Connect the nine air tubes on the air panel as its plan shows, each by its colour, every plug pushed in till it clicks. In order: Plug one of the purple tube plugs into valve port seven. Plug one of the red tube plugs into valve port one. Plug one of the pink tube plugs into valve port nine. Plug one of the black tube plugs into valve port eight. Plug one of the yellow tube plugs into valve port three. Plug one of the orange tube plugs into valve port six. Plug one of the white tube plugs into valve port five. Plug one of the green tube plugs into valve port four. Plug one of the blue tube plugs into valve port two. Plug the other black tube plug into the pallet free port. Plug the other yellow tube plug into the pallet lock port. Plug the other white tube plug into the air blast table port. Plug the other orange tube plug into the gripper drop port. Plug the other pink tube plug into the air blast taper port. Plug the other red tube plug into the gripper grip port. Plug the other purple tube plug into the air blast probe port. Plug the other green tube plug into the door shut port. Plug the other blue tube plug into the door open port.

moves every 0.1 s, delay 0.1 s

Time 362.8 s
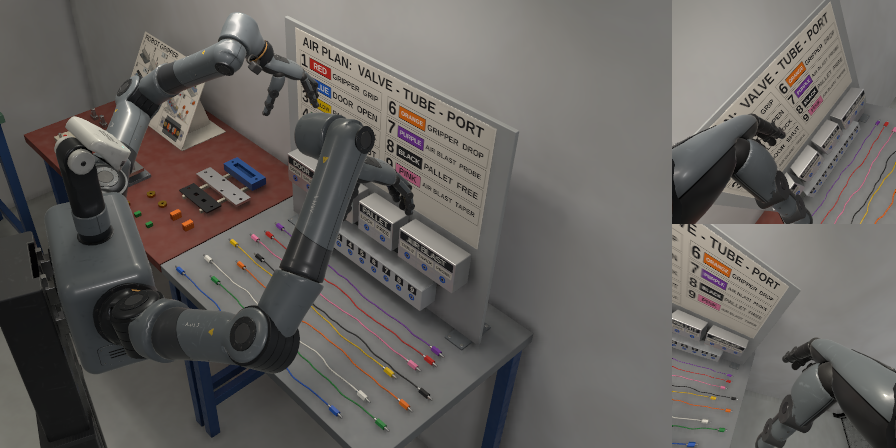C540 R516716520500600500592500538096t517487622i529606624m506607625r482607621e471719443 L472726632500600501408500461096t517513622i529394623m506393625r482393621e380731647

hold
Lm500502500
Lm500519499r501511502
Lm500544486r504542495
Li500501500m500555464r505563468
Lm500540458r503550450
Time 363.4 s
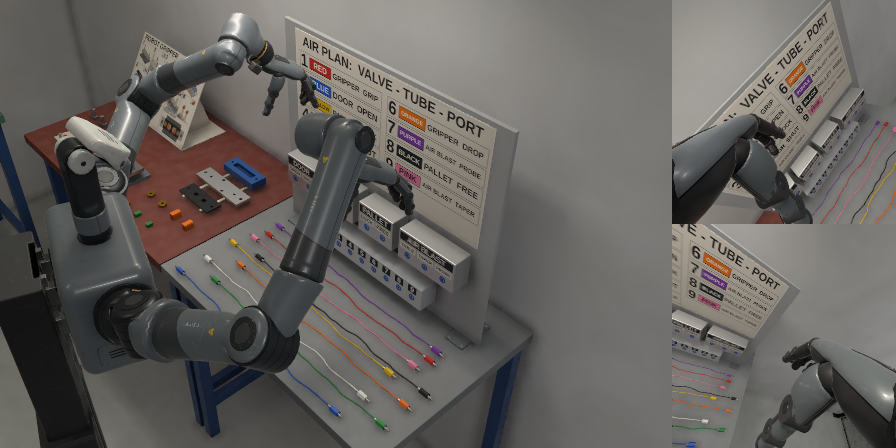C540 R516716520500600500592500538096t517487622i529606624m506607625r482607621e471719443 L472726632500600501408500461085t517513622i529394624m506428617r485424620e380731647

Lm500517470r501522458
hold
Lm500501494r500501493
Lm500500495r500500495
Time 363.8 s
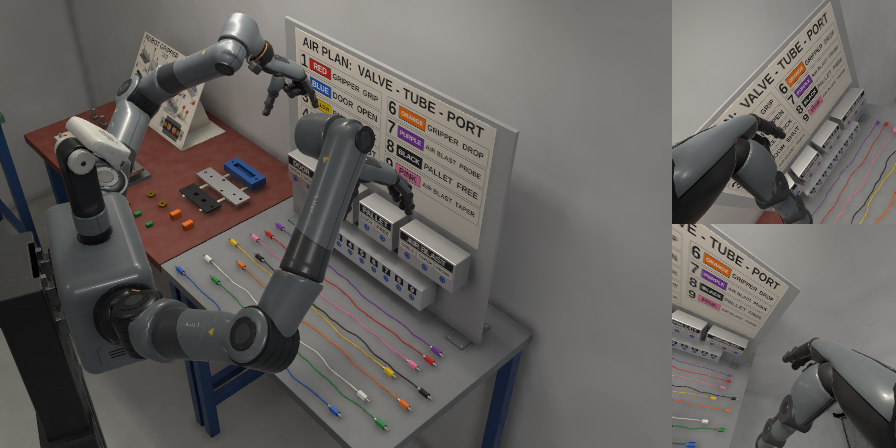C540 R516716520500600500592500538096t517487622i529606624m506607625r482607621e471719443 L472726632500600501408500461071t517513622i529395624m506456579r487460572e380731647

Rm500498500 Lr500499496
Rm500481499r501490501
Rm500456486r504458495
Ri500499500m500445464r505437468
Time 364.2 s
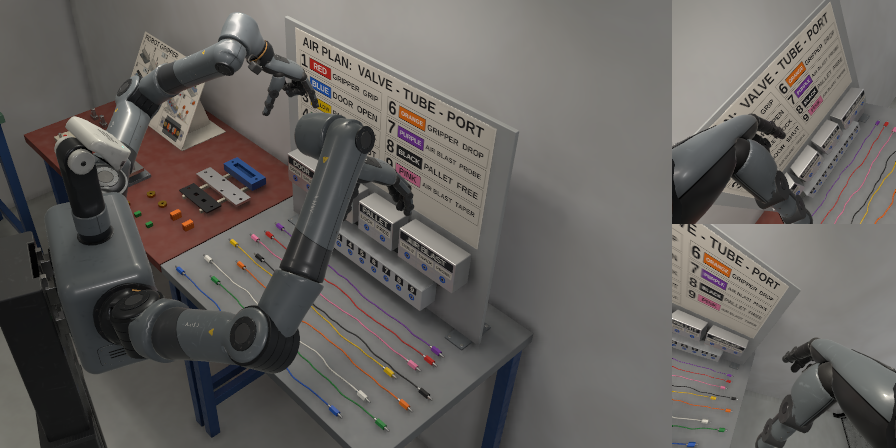C540 R516716520500600500592500538096t517487622i529606624m506594624r483599622e471719443 L472726632500600501408500461071t517513622i529395624m506456575r487460567e380731647

Rm500460458r503450449
Rm500483470r501478455
hold
Rm500499494r500500492
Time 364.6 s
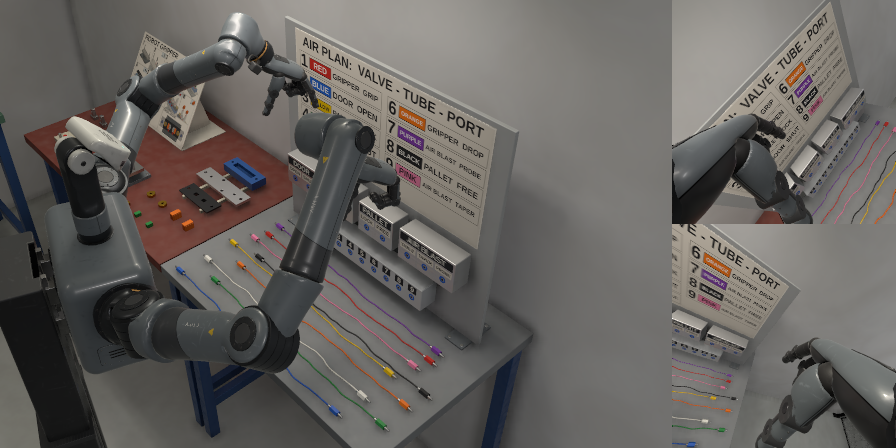C540 R516716520500600500592500538071t517487622i529605624m506544580r487540571e471719443 L472726632500600501408500461071t517513622i529395624m506456575r487460567e380731647

Rm500500495
B500500506
B500500520
L499500501 B500500539
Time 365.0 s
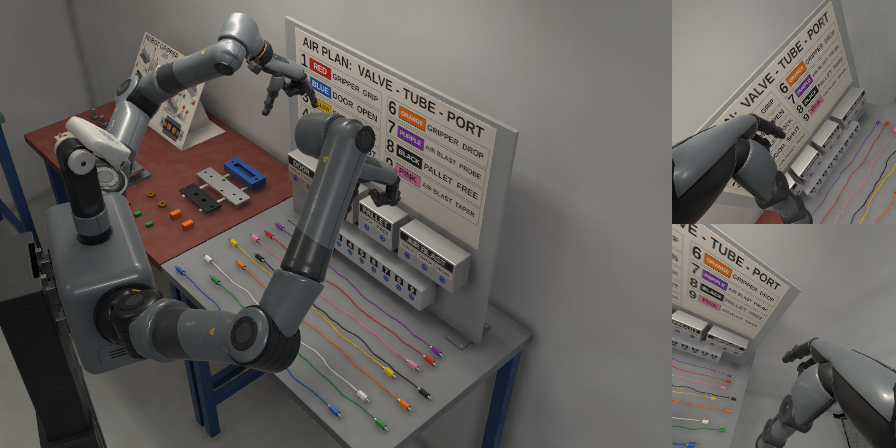C540 R516716521500600500592500539071t517487622i529605624m506544575r487540567e471719443 L471726633500600501408500460071t517513622i529395624m506456575r487460567e379731648

R499500503 B500500554
R498499505 B500500561
L497500504 B500500559
L498500501 B500500550
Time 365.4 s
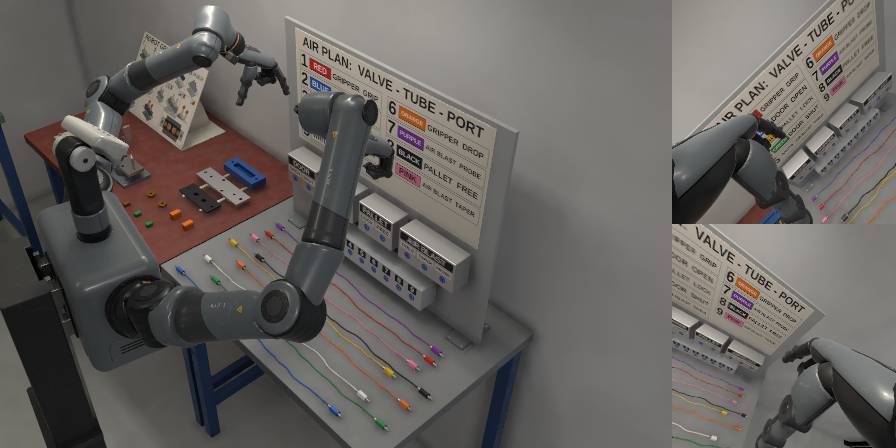C540 R513716549500600500584500555071t517487622i529605624m506544575r487540567e483719463 L448726650500600501417500444071t517513622i529395624m506456575r487460567e355731647

L500499497 B500500534
B501500515
R502501495 L504499495 B508500501
B522500497
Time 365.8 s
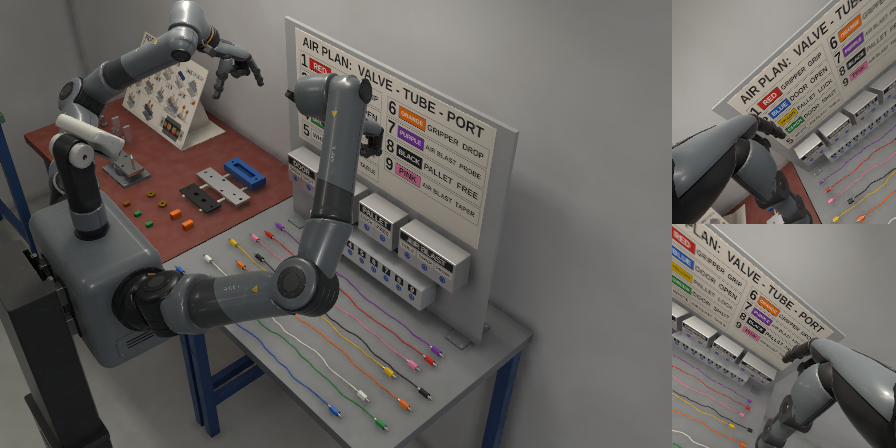C540 R510716558500600500580500560071t517487622i529605624m506544575r487540567e487719471 L439726655500600501421501439071t517513622i529395624m506456575r487460567e346731645

R505502501 B535500498
B541500500
B538500501
B527500501
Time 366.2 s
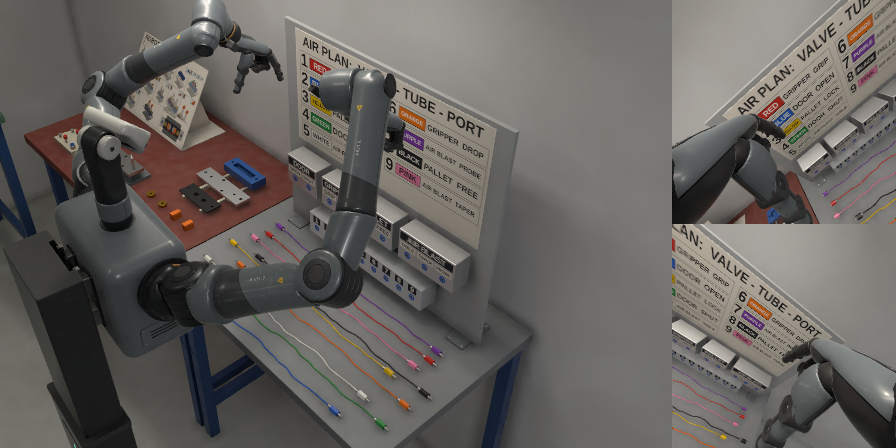C540 R526717568500600500580500560071t517487622i529605624m506544575r487540567e500719480 L455727665499600501421500439071t517513622i529395624m506456575r487460567e361731656

hold
hold
hold
hold
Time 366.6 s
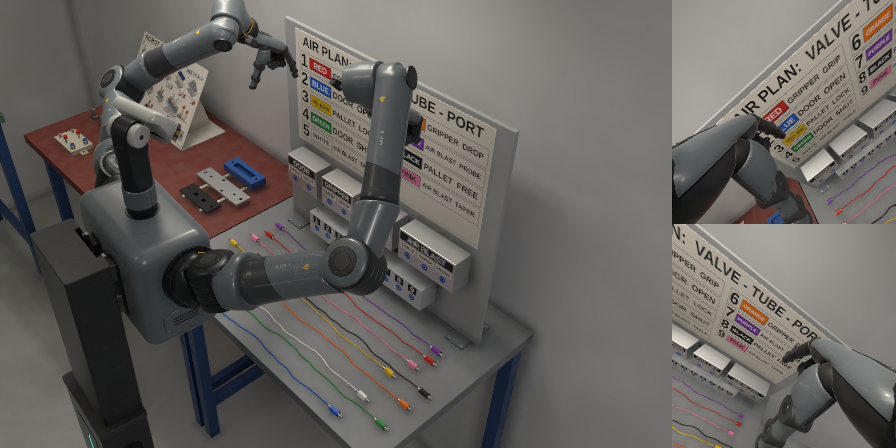C540 R529717571499600499580501560071t517487622i529605624m506544575r487540567e502719481 L458727668499600500421499439071t517513622i529395624m506456575r487460567e362731657

hold
hold
hold
hold
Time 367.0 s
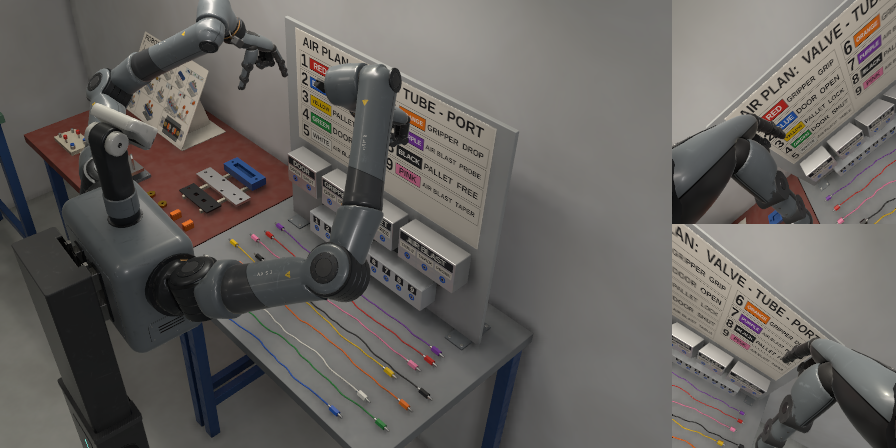C540 R525716568501600500580499560071t517487622i529605624m506544575r487540567e502719482 L454725665500600501421501439071t517513622i529395624m506456575r487460567e362731657

hold
hold
R492497494 L492497494
R498505499e500506500 L498505499e500506500
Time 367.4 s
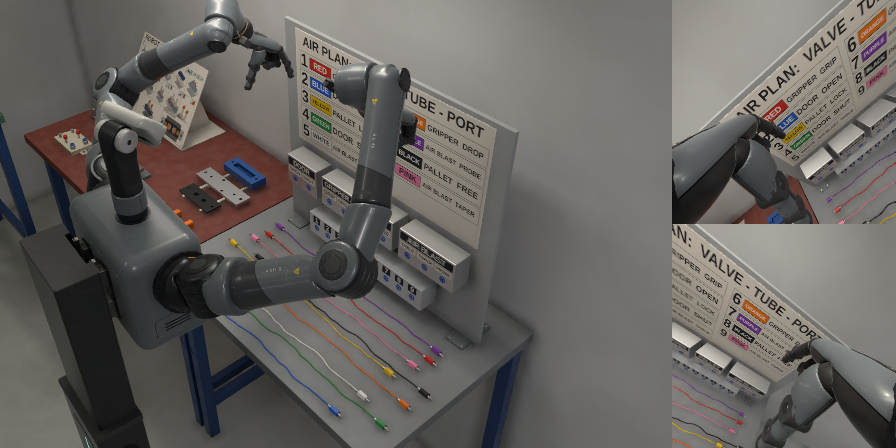C540 R527716568500600500580500560071t517487622i529605624m506544575r487540567e502719482 L456726666500600501421500439071t517513622i529395624m506456575r487460567e363731658

R504515503e500513501 L503515503e501513500
R505519504e500517501 L505519504e501517500
R503515502e500514501 L503515502e501514500
Le501507500
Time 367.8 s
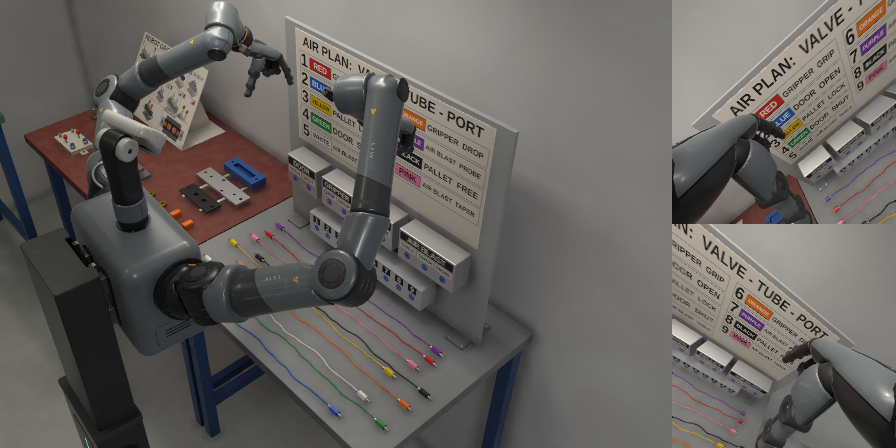C540 R527723569500600500580500560071t517487622i529605624m506544575r487540567e502724482 L456732666499600501421500439071t517513622i529395624m506456575r487460567e363736657

R496499497 L496499497
hold
hold
hold
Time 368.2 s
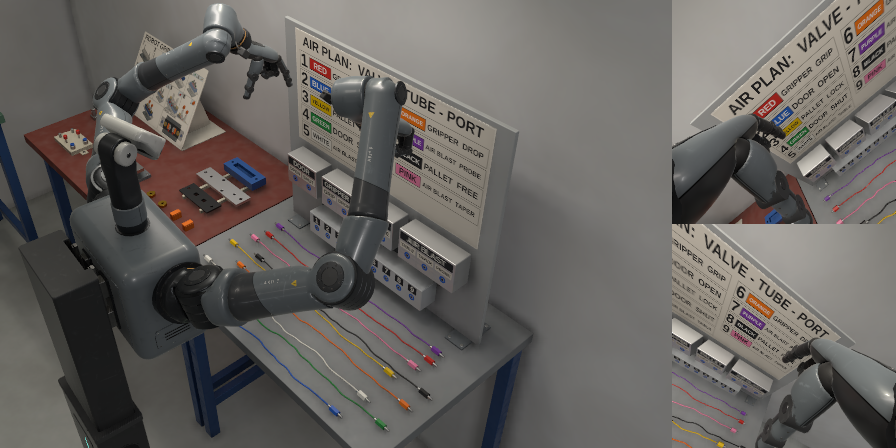C540 R526723568500600500580500560071t517487622i529605624m506544575r487540567e502726482 L455732665500600501421501439071t517513622i529395624m506456575r487460567e363738657

R503504498t500502501i499494502 L498504502t500498501i499506502
R502505493t500507502i499487502 L491506501t500493502i499513502
R501509485t500511502i499485499 L481509500t500489502i499515499
R501513477t500510501i499489497 L472514500t500490501i499511497
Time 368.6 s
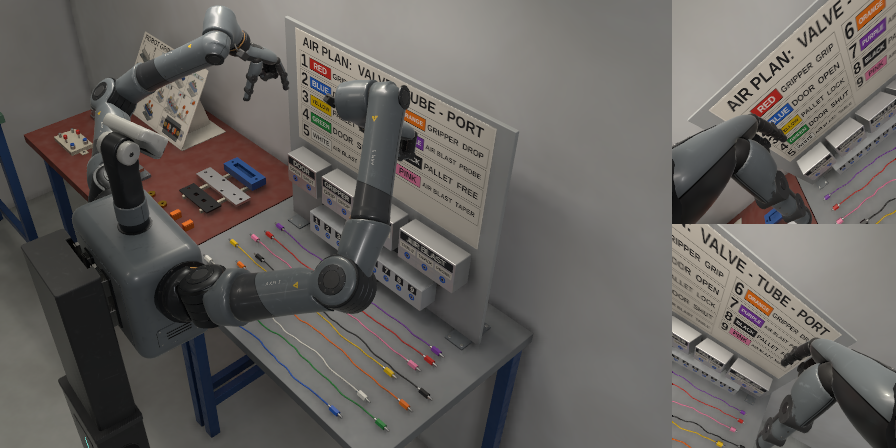C540 R528725567500600500580500560062t517491623i528595626m506544575r487540567e502727481 L453735666500600501421500439061t517509623i528405626m506456575r487460567e360738657

R504518471t500511498i499491490 L465519501t500489498i500509490
R505522469t500510493i499489485 L461521502t500490493i499511485
R506523468t500511487i499490488 L461521502499500500500t500489487i499511488
R507523467t500511486i499490494 L462521501t500489486i499510494
